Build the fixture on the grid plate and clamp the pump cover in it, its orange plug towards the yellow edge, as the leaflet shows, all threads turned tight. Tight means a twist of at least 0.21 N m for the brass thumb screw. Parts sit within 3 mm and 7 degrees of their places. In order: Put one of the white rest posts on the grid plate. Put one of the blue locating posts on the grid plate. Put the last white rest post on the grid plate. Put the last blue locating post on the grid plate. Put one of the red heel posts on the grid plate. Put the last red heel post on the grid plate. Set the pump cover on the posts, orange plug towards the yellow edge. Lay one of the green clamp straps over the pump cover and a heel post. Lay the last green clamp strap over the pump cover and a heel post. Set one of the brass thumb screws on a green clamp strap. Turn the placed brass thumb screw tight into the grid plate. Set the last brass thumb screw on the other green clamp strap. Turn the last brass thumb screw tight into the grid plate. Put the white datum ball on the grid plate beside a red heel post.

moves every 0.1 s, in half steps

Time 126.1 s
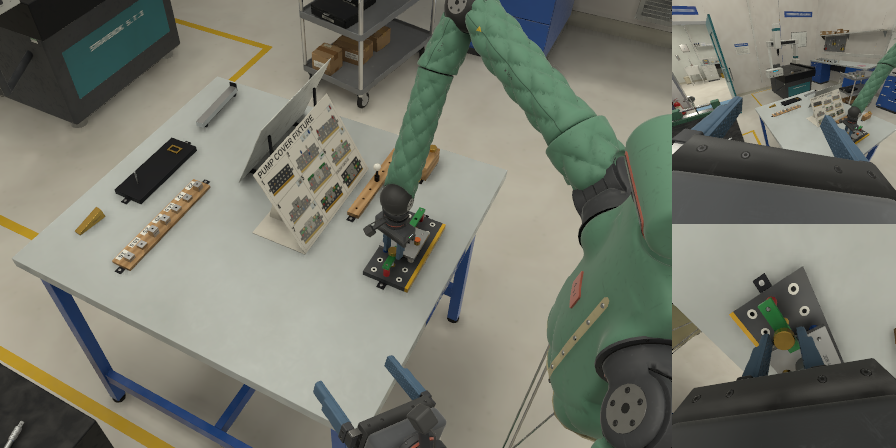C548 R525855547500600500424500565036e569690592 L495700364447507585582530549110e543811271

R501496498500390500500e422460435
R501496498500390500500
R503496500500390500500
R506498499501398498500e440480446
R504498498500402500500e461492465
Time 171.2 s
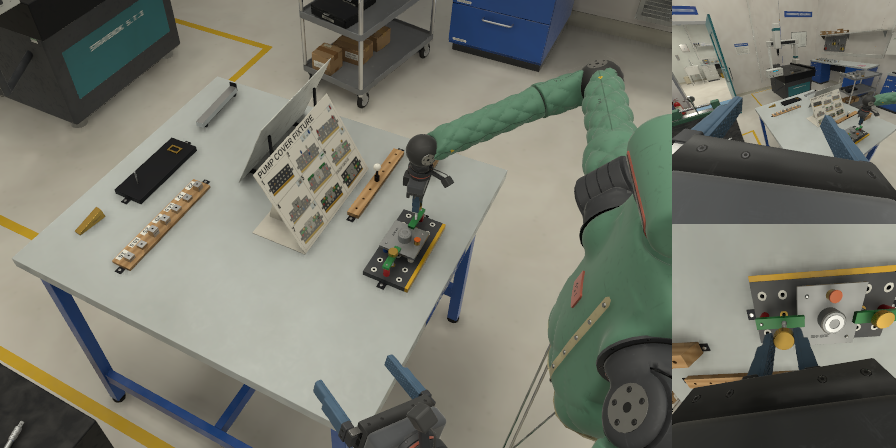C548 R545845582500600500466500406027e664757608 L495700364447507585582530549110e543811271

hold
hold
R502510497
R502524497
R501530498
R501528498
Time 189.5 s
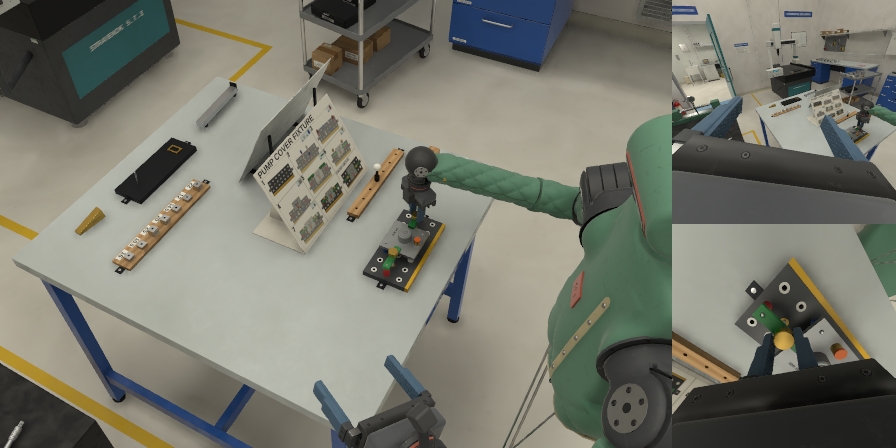C548 R545855581501600500545500410027e666832565 L495700364447507585582530549110e543811271

hold
hold
hold
R502496497500498500510
R502496497500498500509
hold
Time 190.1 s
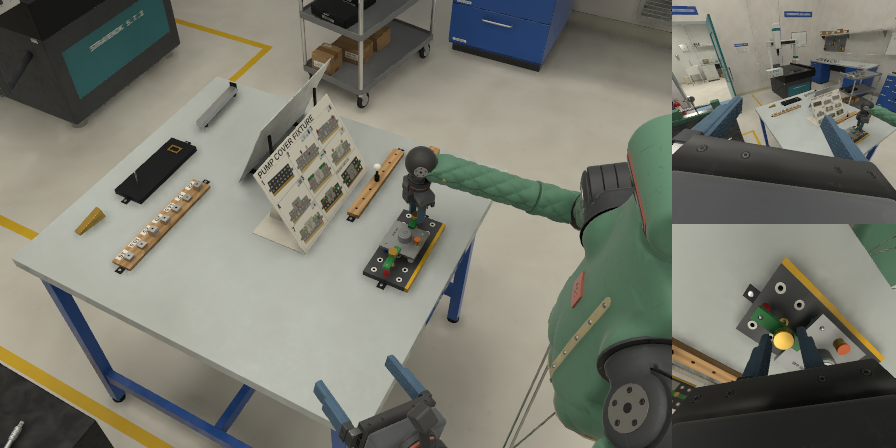C548 R545855581501600500541500409037e664835563 L495700364447507585582530549110e543811271

R503498500
R503498500499476502500
R503498500499436502500
R502498501502408501500
R502498501500398500500e515422572
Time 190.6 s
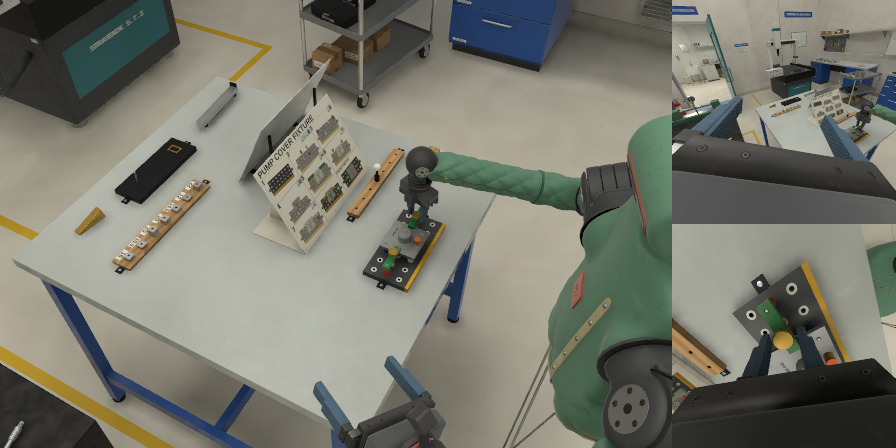C548 R545855581500600500574500433036e668825572 L495700364447507585582530549110e543811271

R501496498500398500500
R501496498500396500500
R502496497500396500500
R502496497499398502500
R501496498499398502500
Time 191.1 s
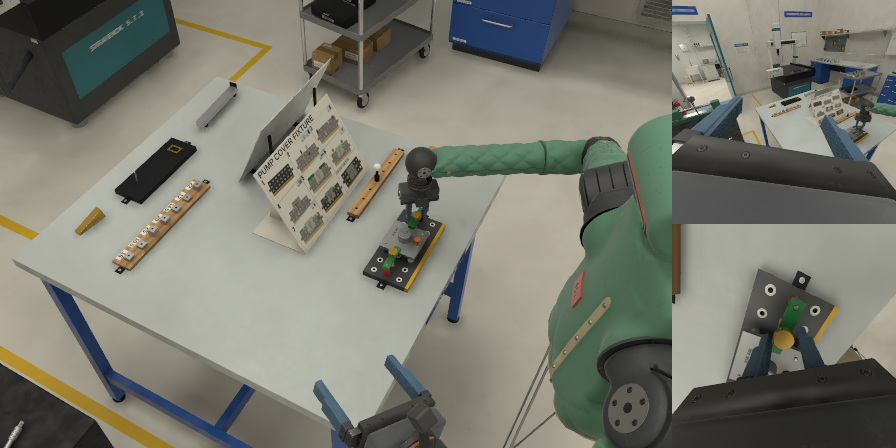C548 R545855581500600501599499514036e671802589 L495700364447507585582530549110e543811271

R503496500500398500500
R503496500500398500500e484428543
R501496498500398500500
R502496497500396500500
R502494497500398500500
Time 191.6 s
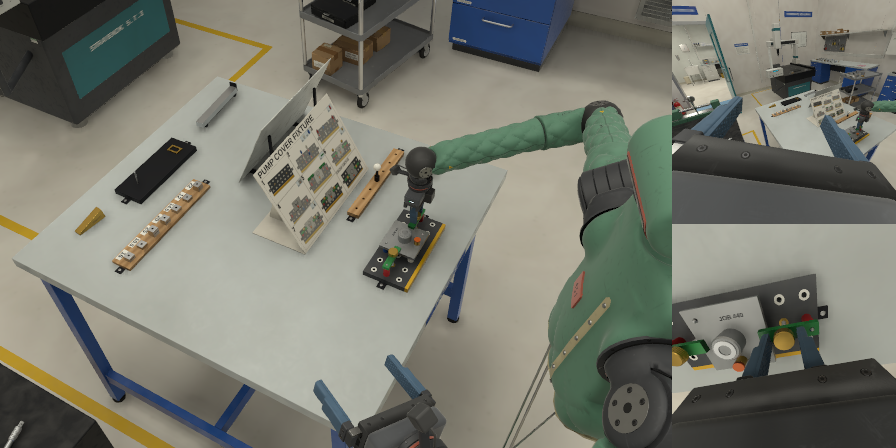C548 R545855581500600501545499589036e668781600 L495700364447507585582530549110e543811271

R502496497499398502500
R501496498499396502500
R504496498500398500500
R503494500500396500500
R501496498500398500500
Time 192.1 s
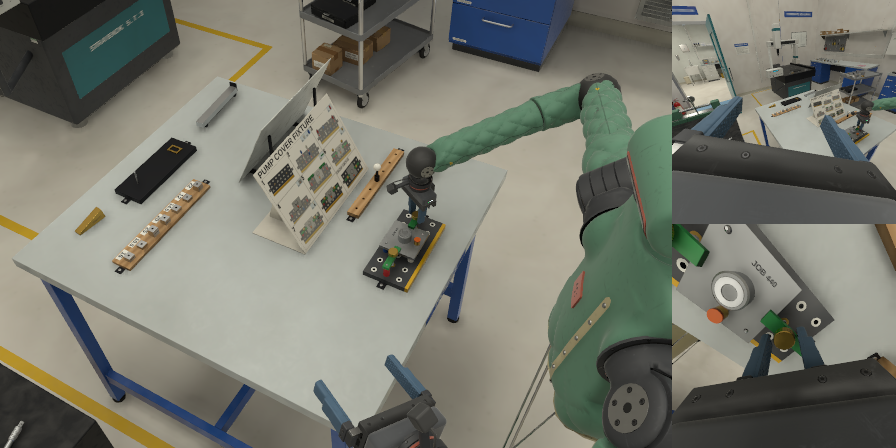C548 R545855581500600500451500587036e664765607 L495700364447507585582530549110e543811271

R502496497500400500500
R502496497500396500500
R502496497500398500500
R502494497500398500500e472458514
R504494498500398500500
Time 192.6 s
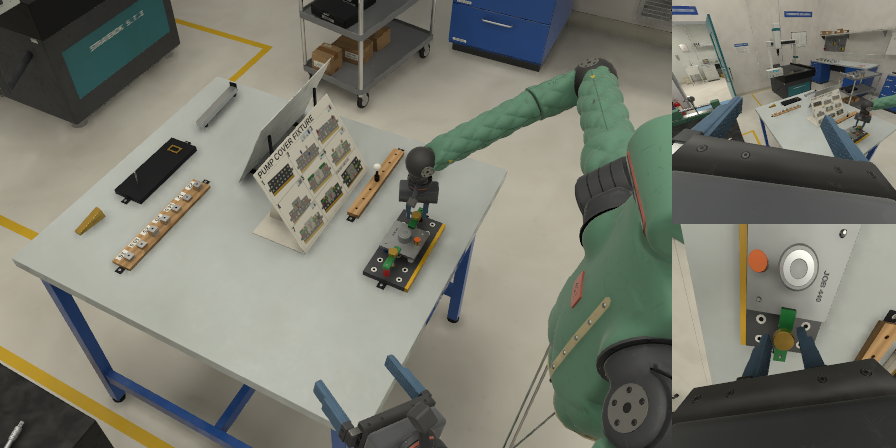C548 R545855581500600500400500501036e660756610 L495700364447507585582530549110e543811271

R504496498500396500500
R503496500500396500500
R501496498500398500500e469464511
R502496497500396500500
R502496497500420500500
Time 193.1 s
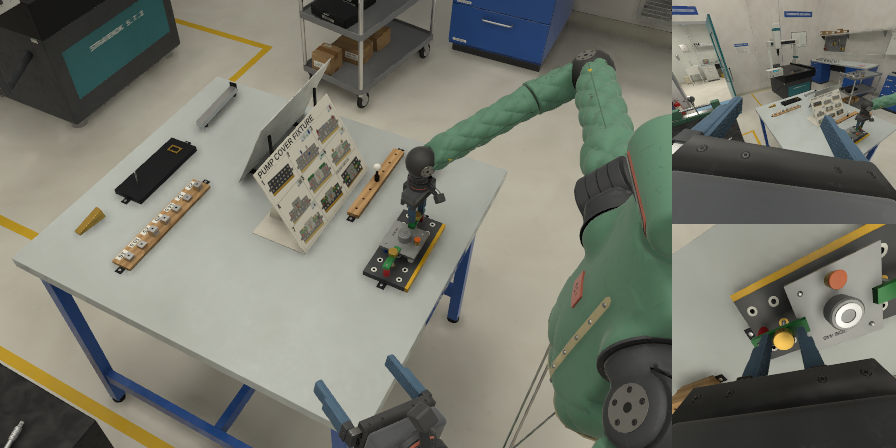C548 R545855581500600500436500424036e657751611 L495700364447507585582530549110e543811271

R502496497500462500500
hold
hold
R503496500500500500464
hold
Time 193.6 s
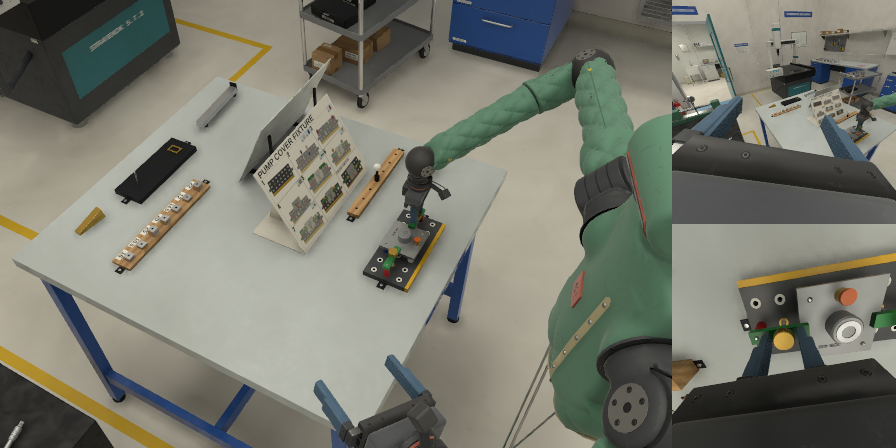C548 R545855581500600499458500409036e657751611 L495700364447507585582530549110e543811271

hold
hold
hold
hold
R502494497502524501500
R502496497502564501500e485492503
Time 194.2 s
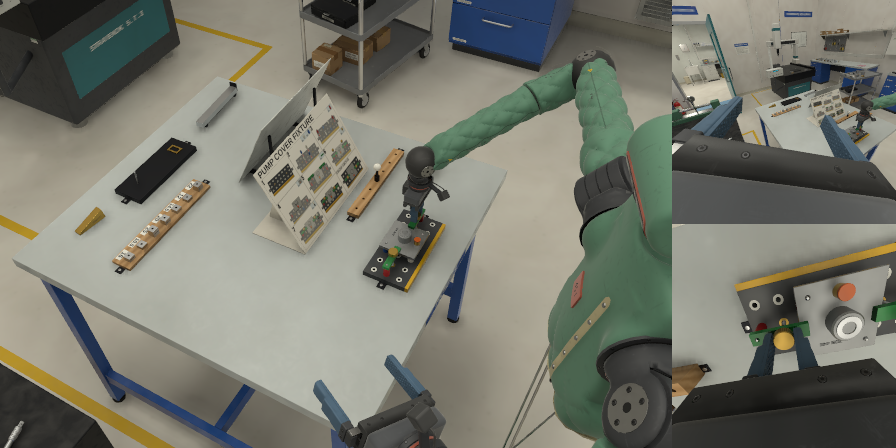C548 R545855581500600500446500416027e658751611 L495700364447507585582530548110e543811271

R502496497500592500500
R502496497500604500500e488496503
R502496497500602500500
R502496497500604500500e492504501
R502496497500602500500
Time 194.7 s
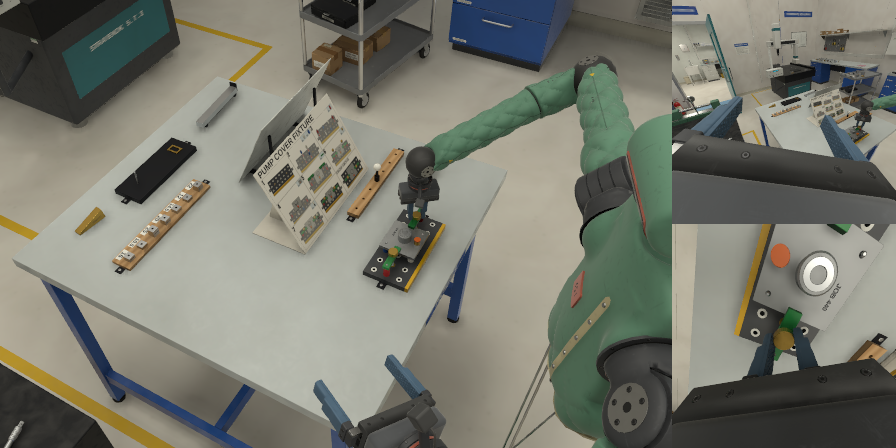C548 R545856581500600500400500496027e659755610 L495700364447507585582530548110e543811271

R502496497500602500500e494506501
R502496497500602500500
R502496497500604500500
R502496497500604500500e502528494
R502496497499602502500
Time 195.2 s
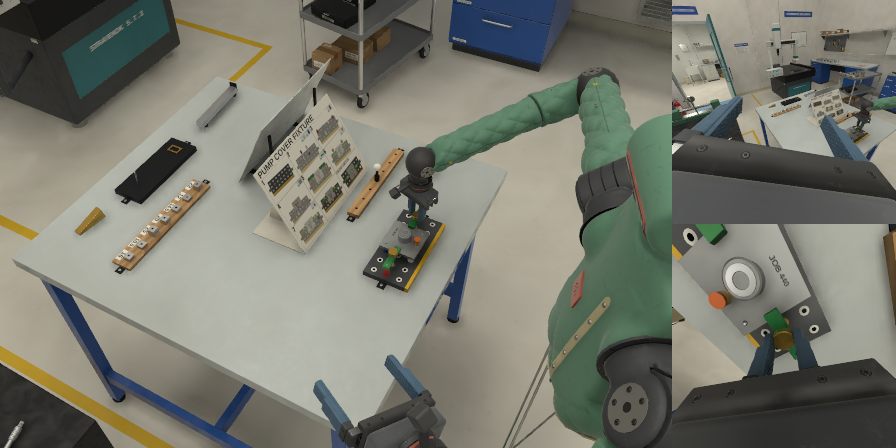C548 R545856581500600500439500579027e663762608 L495700364447507585582530549110e543811271

R502496497499602502500
R502494497500604500500
R502494497500604500500
R502494497500602500500
R502496497499604502500
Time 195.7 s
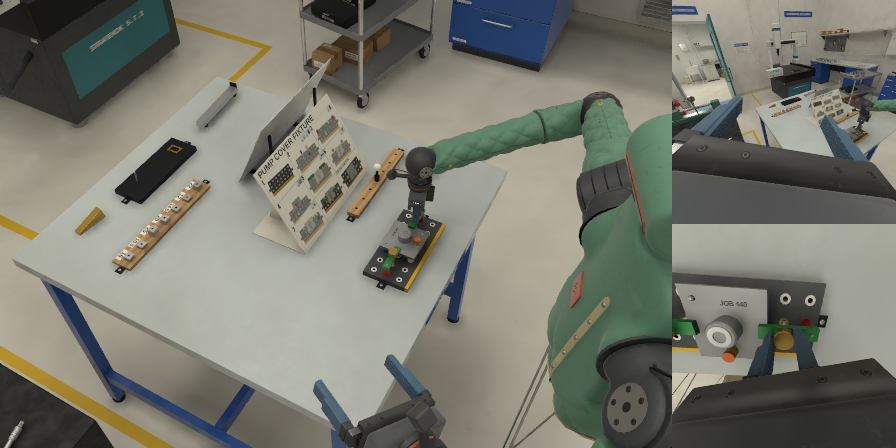C548 R545856581500600500532500595027e668778602 L494700364447507585582530549110e543811271

R501496498499604502500
R501496498500602500500
R501496498500604500500
R501496498500602500500
R501496498500604500500
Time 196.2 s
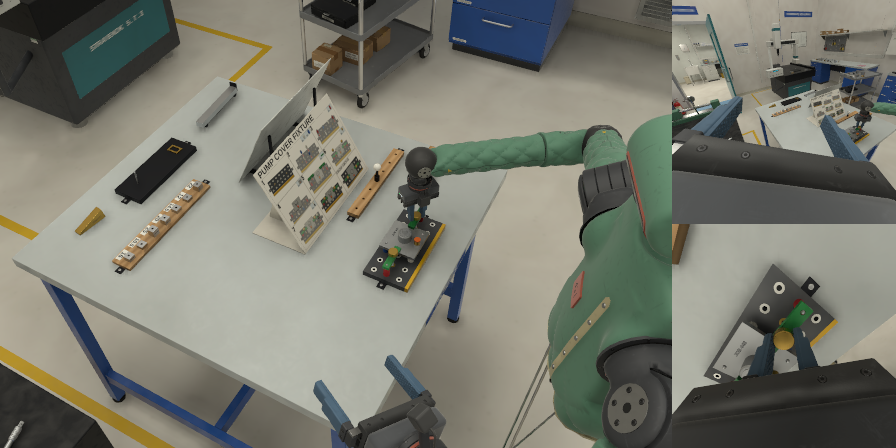C548 R545856581501600500596499528027e671798591 L495700364447507585582530549110e543811271

R501496498500604500500
R501496498502602501500
R501496498502602501500
R501496498499602502500
R502496497499602502500
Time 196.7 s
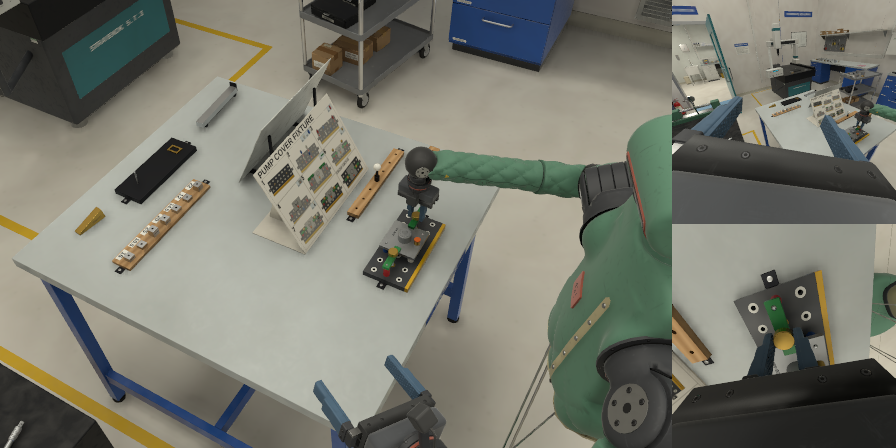C548 R545856581500600500578500437027e669820576 L495700364447507585582530549110e543810271

R502496497502602501500
R502496497500580500500
R502496497499538502500
hold
hold
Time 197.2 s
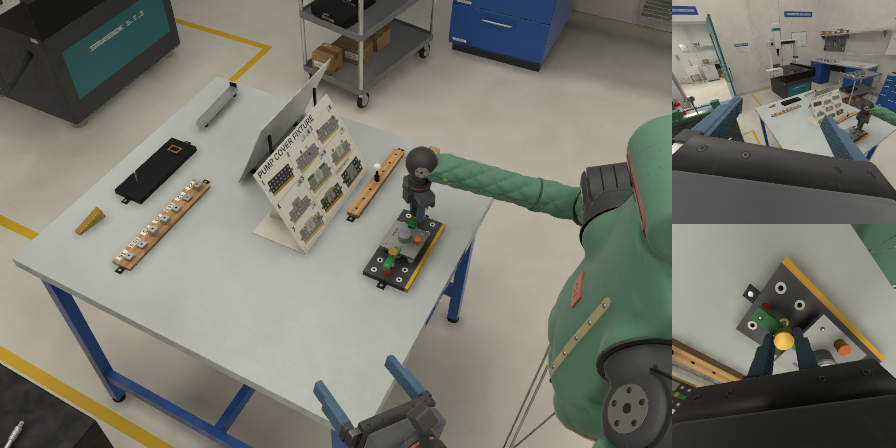C548 R545856581500600500541500409027e666832565 L495700364447507585582530549110e543811271

hold
R502496497500498500510
R502496497500498500509
hold
hold
R503498500500476500500
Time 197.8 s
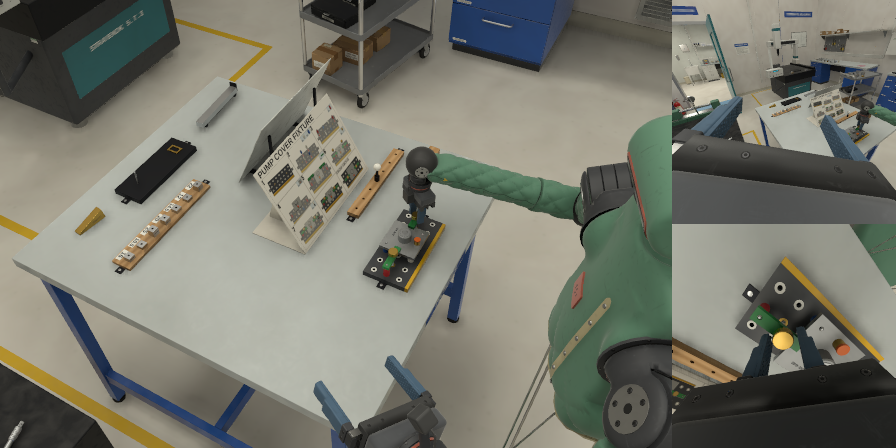C548 R545855581500600500541500409036e666832565 L495700364447507585582530549110e543811271

R502498501500432500500e509450550
R502498501500400500500
R503496500500390500500
R502496497500392500500
R501496498499392502500
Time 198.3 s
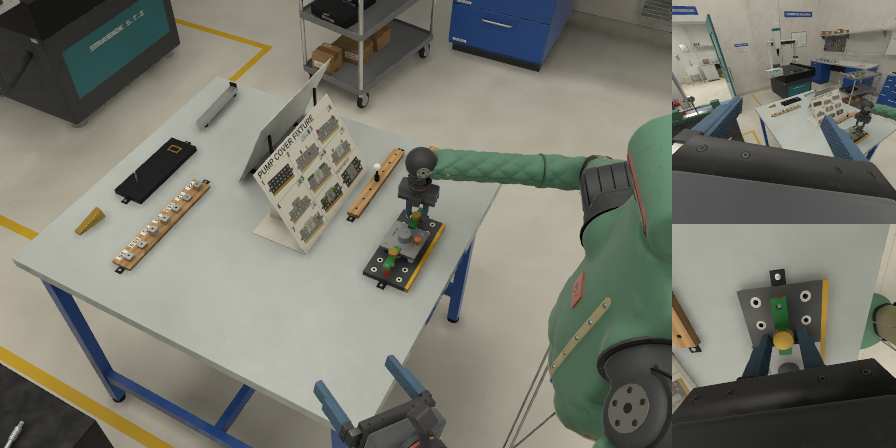C548 R545856581501600501596500471036e670812582 L495700364447507585582530549110e543811271

R501496498499390502500
R501496498500392500500
R502496497500390500500e487420550
R504496498500392500500
R501494498499392502500
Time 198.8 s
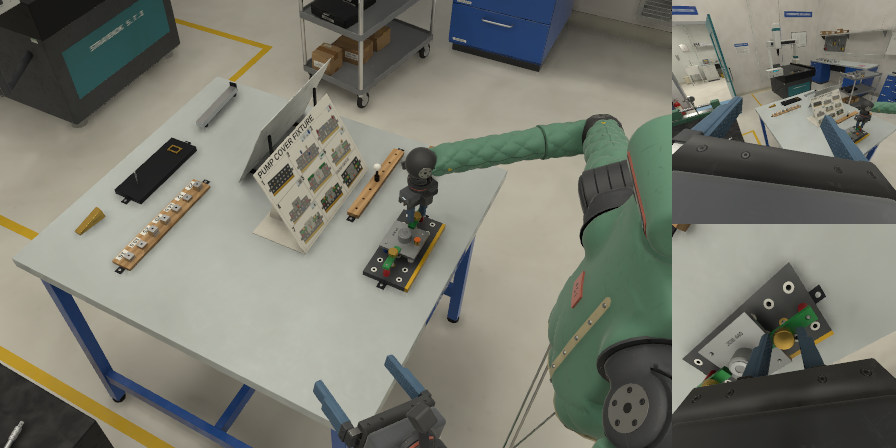C548 R545856581500600500581499559036e670789596 L495700364447507585582530549110e543811271

R501496498499392502500
R503496500500392500500
R502496497500392500500
R502496497500392500500
R502496497500392500500
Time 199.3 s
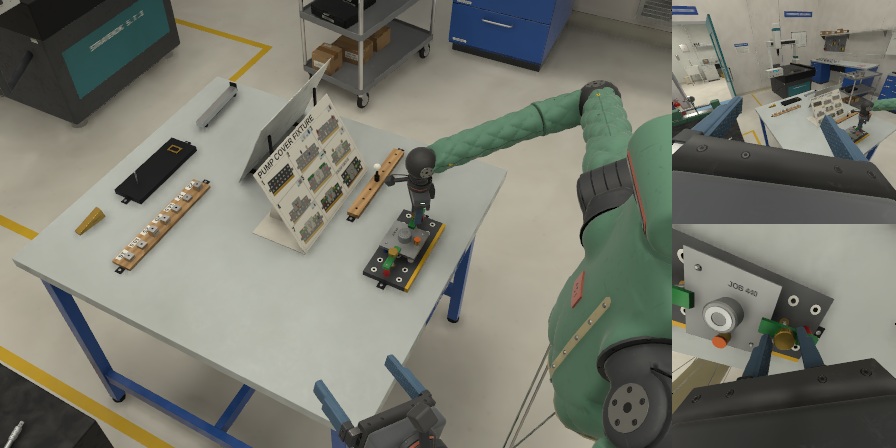C548 R545856581500600500481500598036e665769605 L495700364447507585582530549110e543811271

R501494498500392500500
R504496498499390502500
R504496498499392502500
R504496498500392500500
R501494498500392500500
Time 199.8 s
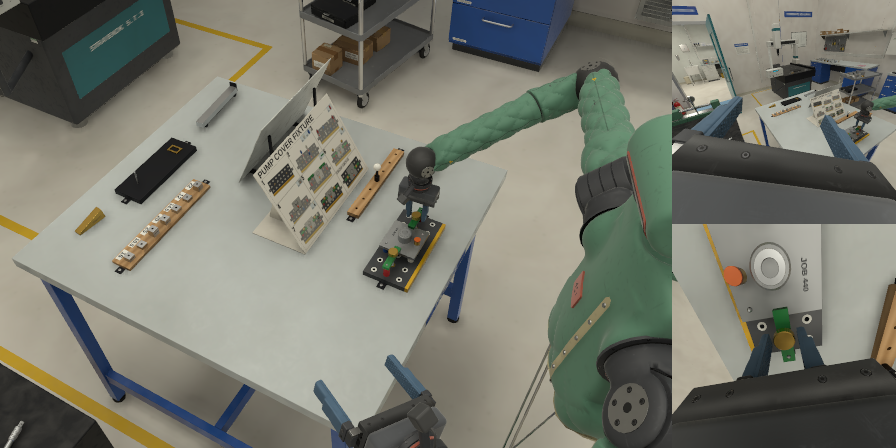C548 R545856581500600500406500534036e661758609 L495700364447507585582530549110e543811271

R501494498500392500500
R502496497500390500500e472456514
R502496497500388500500
R501496498500392500500
R504496498500390500500
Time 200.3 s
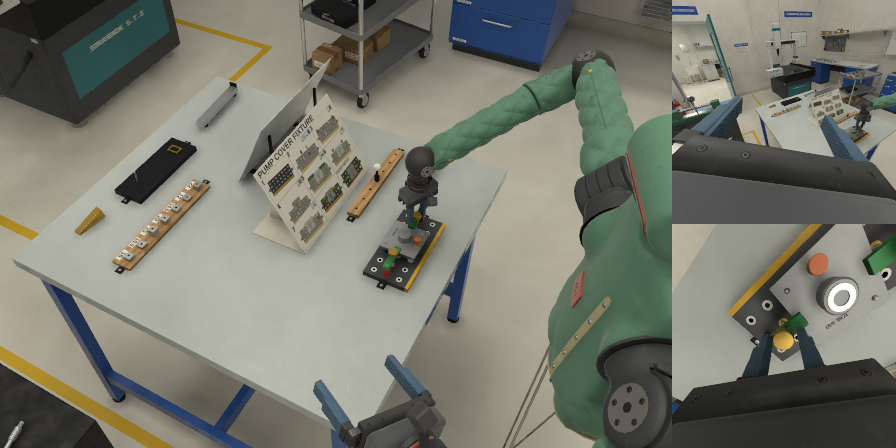C548 R544856581500600499422500437036e657751611 L495700364447507585582530549110e543811271

R504496498500392500500
R502496497502392501500
R502494497502416501500e474474508
R502494497500458500500
hold
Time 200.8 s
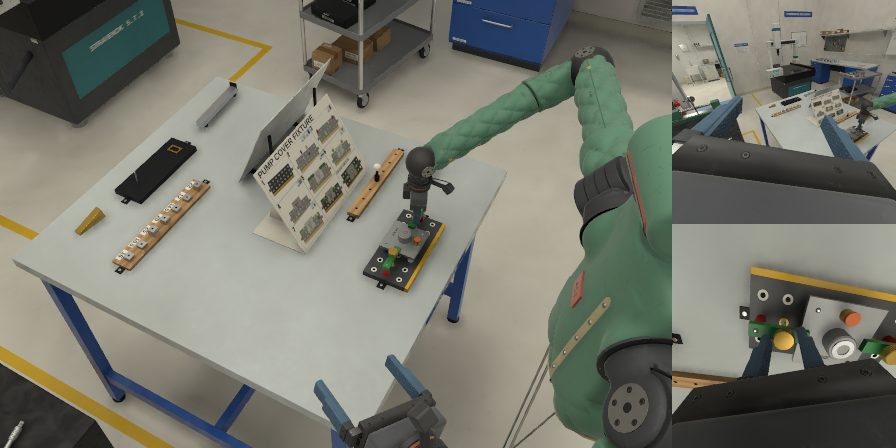C548 R545856581500600500491500400036e656749611 L495700364447507585582530549110e543811271

hold
R503498500500500500464
hold
hold
hold
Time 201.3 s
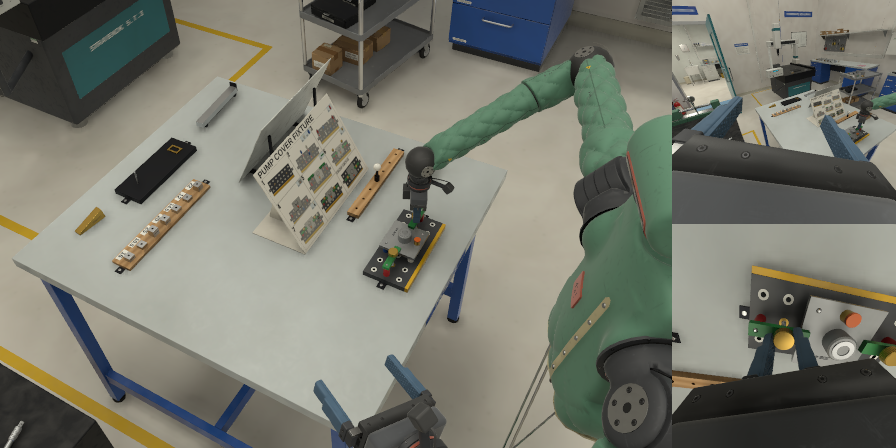C548 R545856581500600499491499400027e656749611 L495700364447507585582530549110e543811271

hold
hold
R502496497500524500500
R502496497500564500500
R502496497500594500500
R502496497500604500500
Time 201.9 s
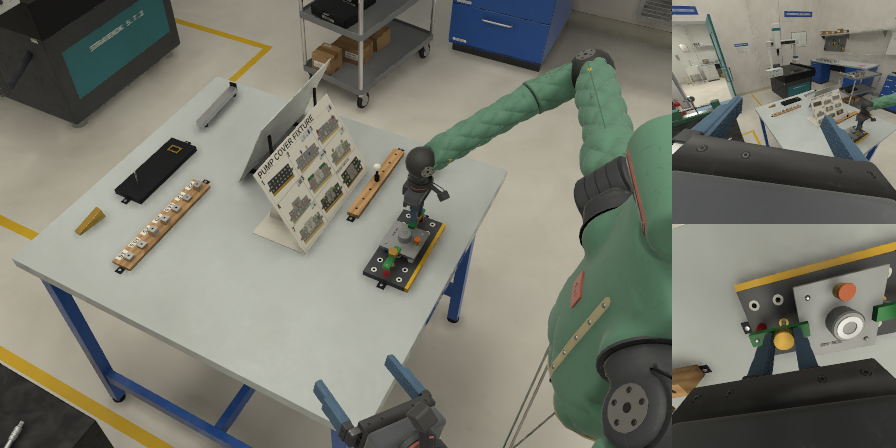C548 R545856581500600499444499417027e657750611 L495700364447507585582530548110e543811271

R502496497500602500500e485492503
R502496497500604500500
R502496497500602500500
R502496497500604500500
R502496497500602500500e489502501
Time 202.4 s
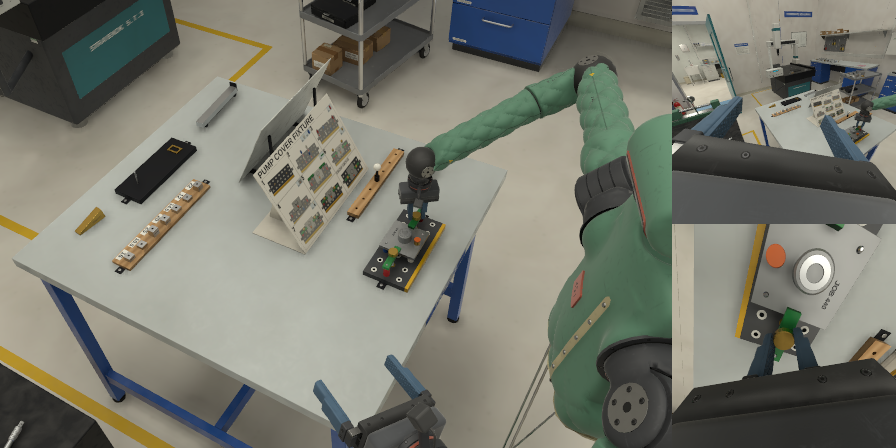C548 R545856581500600500400500500027e659755610 L495700364447507585582530548110e543811271

R502496497500602500500
R502496497500604500500
R502496497500604500500e497518498
R502496497500602500500
R502496497500602500500
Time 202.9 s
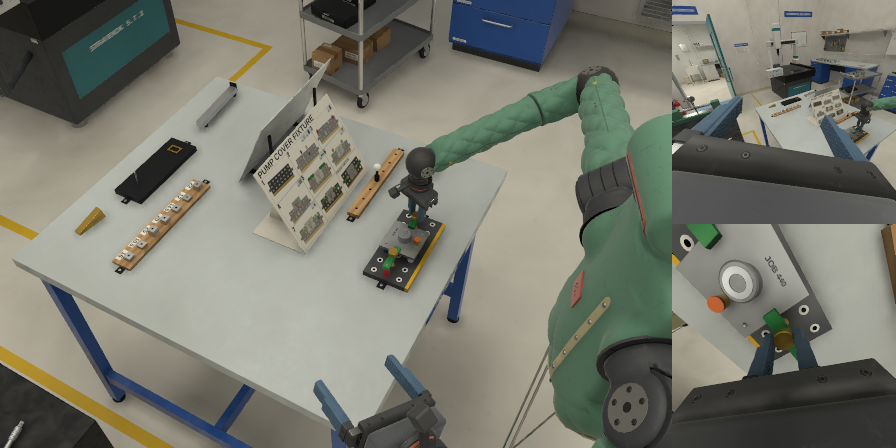C548 R545856581500600500436500577027e662762608 L495700364447507585582530549110e543811271

R502498497499602502500
R502498497499604502500e507548485
R502498497500602500500
R502498497500602500500
R502498497500604500500
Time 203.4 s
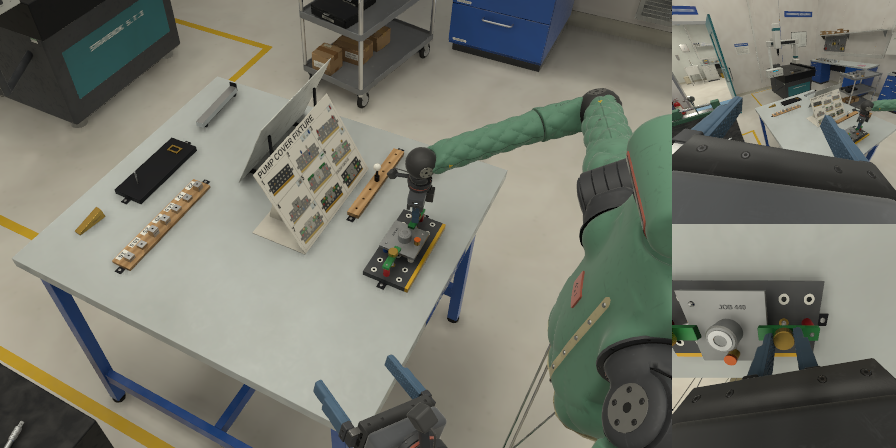C548 R545856581500600500536500593027e667776603 L495700364447507585582530549110e543811271

R502498497499602502500
R502498497499604502500
R502498497500606500500
R501498498500604500500
R501498498500606500500
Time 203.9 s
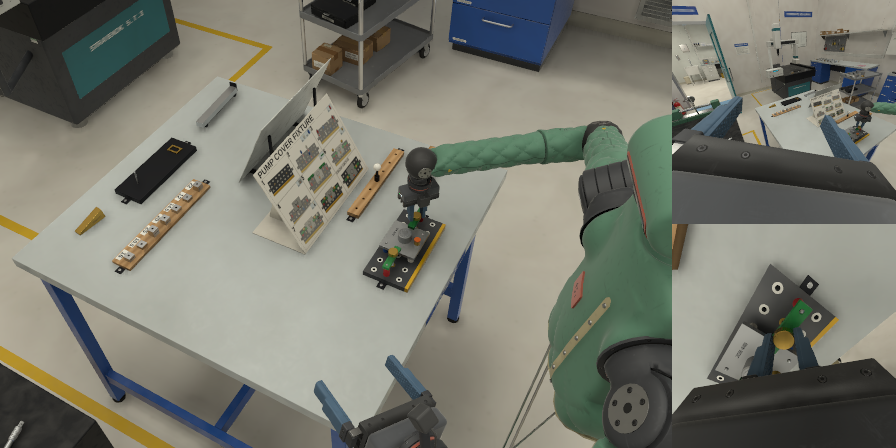C548 R545856581500600500597500524028e670795593 L495700364447507585582530549110e543811271

R501498498500606500500
R503500500500606500500
R503500500500580500500
R502500497500540500500
hold
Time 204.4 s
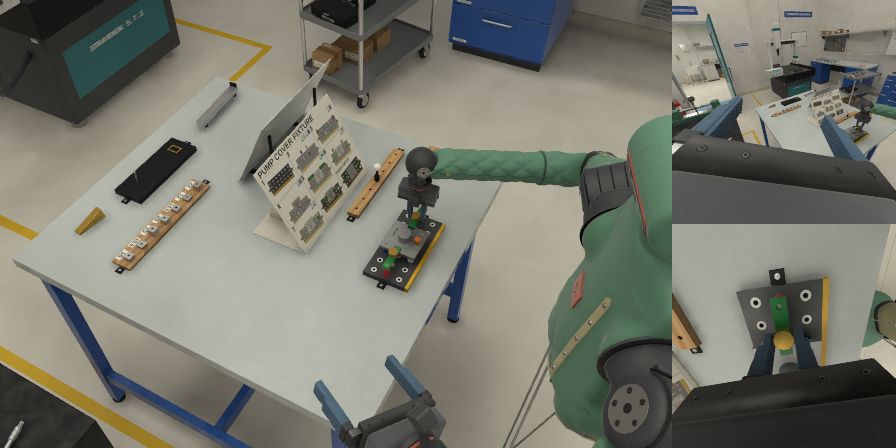C548 R545856581500600500591500459027e670813582 L495700364447507585582530549110e543811271

hold
R503500500500500500513
hold
hold
R502496497
hold
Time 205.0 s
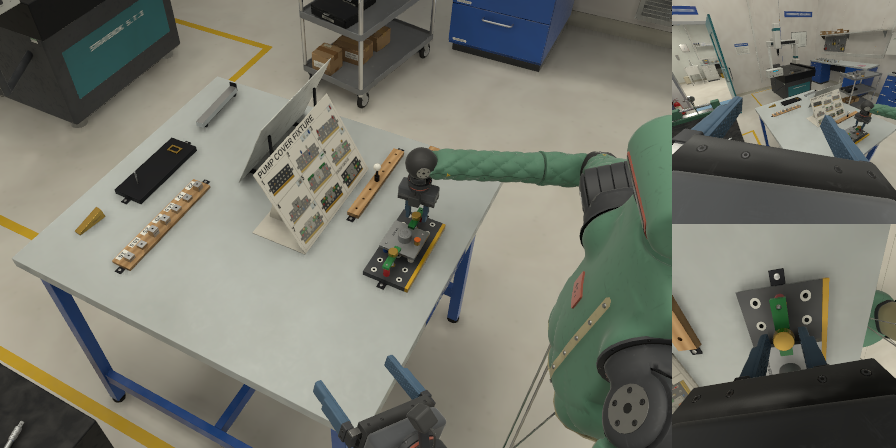C548 R545856581500600500591500459040e671813581 L495700364447507585582530549110e543811271

hold
hold
R501496498500500500460
hold
hold
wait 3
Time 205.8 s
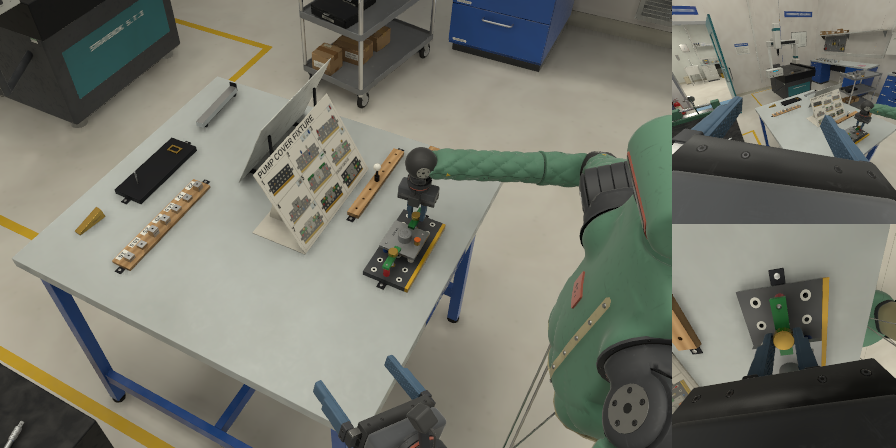C548 R545856581500600500591500459027e670813581 L495700364447507585582530549110e543811271

R503498500500522500500e489524484
R503498500500560500500
R502498497500586500500
R502498497502596501500
R502500497501578498500
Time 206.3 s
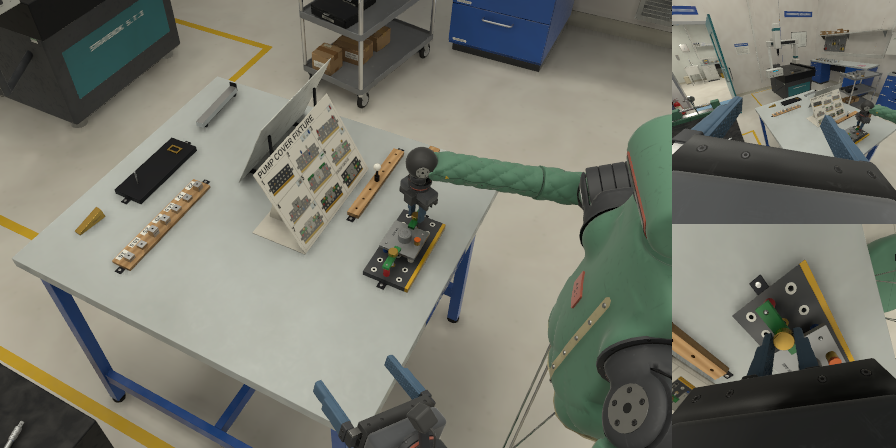C548 R545856581500600500564500423028e668826571 L495700364447507585582530549110e543811271

R502500497500550497500
R502500497500522500500
hold
hold
R504500498500500500513
